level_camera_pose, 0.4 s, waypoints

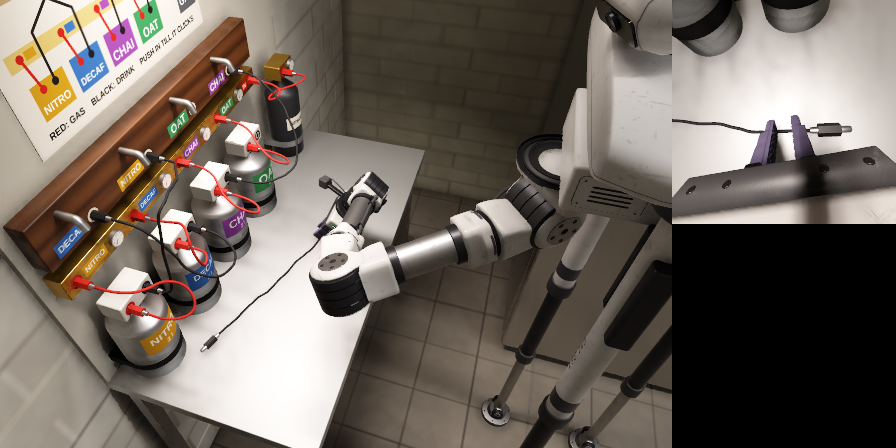R -75 963 891, -56 80 20, 33 0 94, 20. Base. Camera 987, -3 73 69, 100 4 0
R481741473444580520533500594020 B500500500

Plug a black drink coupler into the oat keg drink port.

R481734473450581531554500584028
